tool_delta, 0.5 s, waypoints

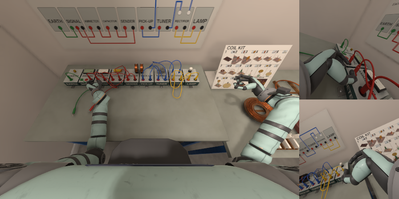R 410 381 324, -85 34 40, 42 0 91, 11, tips 15 23 91, 14 56 91, 5 36 62. L -364 515 448, 0 28 96, 100 0 0, 12, tips 14 -23 91, 14 -57 92, 5 -37 66. Base. Head 0 55. Camera 577, 0 86 50, 100 0 0

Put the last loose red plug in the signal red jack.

R500500500500500500501t500500500i500500501m500500499 L534500398496478505499t500500500i500500500m500500497 B500500500 E500499
